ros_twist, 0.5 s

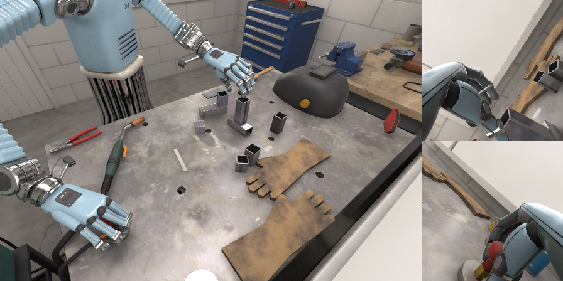R 330 -642 41, 30 -6 -95, 94 -17 31, 47, tips 13 18 125, 22 81 120, 6 82 123, -11 90 122, -28 93 106. L 557 -173 171, 45 5 -89, -65 70 -29, 70, tips 16 -46 128, 24 -132 128, 7 -132 127, -11 -134 122, -28 -136 106. Camera 568 -826 534, -10 72 -68, 99 16 2

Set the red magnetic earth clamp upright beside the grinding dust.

right_twist: {linear: {x: 0.000, y: 0.000, z: 0.000}, angular: {x: 0.00, y: 0.00, z: 0.00}}
right_gripper: {position: 0.041}
right_thumb: {thumb_x: -0.001, thumb_y: 0.001, thumb_z: 0.000}
right_index: {index_x: -0.002, index_y: -0.007, index_z: -0.010}
right_middle: {middle_x: -0.001, middle_y: -0.002, middle_z: -0.002}
right_ring: {ring_x: 0.000, ring_y: 0.000, ring_z: 0.000}
right_little: {little_x: 0.000, little_y: 0.000, little_z: 0.000}
left_twist: {linear: {x: 0.000, y: 0.000, z: 0.001}, angular: {x: 0.00, y: 0.00, z: 0.00}}
left_gripper: {position: 0.070}
left_thumb: {thumb_x: 0.000, thumb_y: 0.000, thumb_z: 0.000}
left_index: {index_x: 0.000, index_y: 0.000, index_z: 0.000}
left_middle: {middle_x: 0.000, middle_y: 0.000, middle_z: 0.000}
left_ring: {ring_x: 0.000, ring_y: 0.000, ring_z: 0.000}
left_little: {little_x: 0.000, little_y: 0.000, little_z: 0.000}
